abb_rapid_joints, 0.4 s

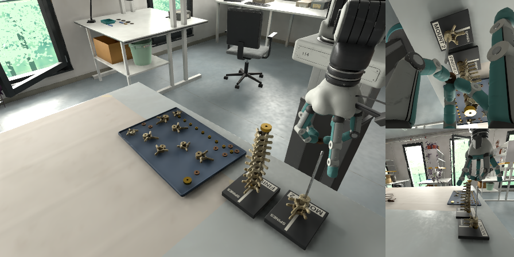R joints -29 27 102 0 50 90, 530 257 267, 0 0 -100, 49 -87 0, 13, tips 0 -14 132, 94 -31 143, 9 12 132, -9 12 132, -90 -29 145. Torso joints 887. Base. Camera 1010 463 626, -45 -68 -59, -83 56 -2
MoveAbsJ [-28.6,27.4,102.3,-0.2,50.3,89.6], vmax, fine, tool0;
g_MoveTo 12.7;
Set_thumb [0.0,-13.9,132.3];
Set_index [94.4,-30.9,143.5];
Set_middle [8.6,12.1,132.3];
Set_ring [-8.5,11.5,132.4];
Set_little [-90.0,-29.4,144.8];
Set_torso [886.7];
Set_base [0.0,0.0,0.0];

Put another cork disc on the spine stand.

MoveAbsJ [-29.9,28.0,101.6,0.3,50.4,89.5], vmax, fine, tool0;
g_MoveTo 0.0;
Set_thumb [0.0,-10.1,129.7];
Set_index [98.9,-32.1,140.1];
Set_middle [5.8,9.1,129.8];
Set_ring [-5.5,8.5,130.0];
Set_little [-89.7,-29.4,144.9];
